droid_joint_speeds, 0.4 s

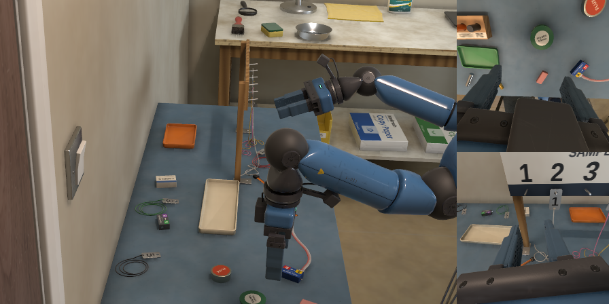R joints 8 -8 112 35 -40 137, 586 -198 995, 91 26 -32, 31 -94 11, 36. L joints 19 21 94 0 -115 -19, 520 369 941, 0 0 -100, 0 -100 0, 94. Torso joints 724. Base. Camera 431 1511 1737, 15 -88 -45, -98 -18 4

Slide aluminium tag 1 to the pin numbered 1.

[0.08, -0.04, -0.24, 0.96, 0.72, -0.64, 0.61, 0.00, 0.00, 0.00, 0.00, 0.00, 0.00, 0.00, 0.000, 0.000, 0.000, 0.000]
